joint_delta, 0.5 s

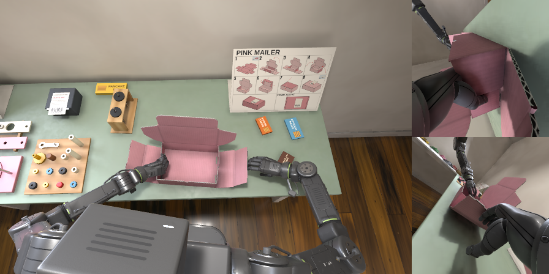R joints 9 54 -31 80 127 -62 -102, 412 -261 71, 10 45 -89, 18 87 46, 60, tips 12 3 104, 17 76 105, 3 75 106, -10 76 102, -23 77 91. L joints 3 47 -50 105 16 -7 -49, 429 126 44, 82 -5 -57, 4 100 -3, 0, tips 12 -30 104, 16 -41 105, 5 -41 105, -10 -41 103, -23 -40 91. Torso joints 895. Base. Camera 133 -88 1042, 39 4 -92, 10 -99 0

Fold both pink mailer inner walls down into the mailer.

R566470419623417565631499i500500500m500499500r500500500l500500500 L500496500492497506497500t501482492i501509496m500506497r501504498l500500500 B500500500
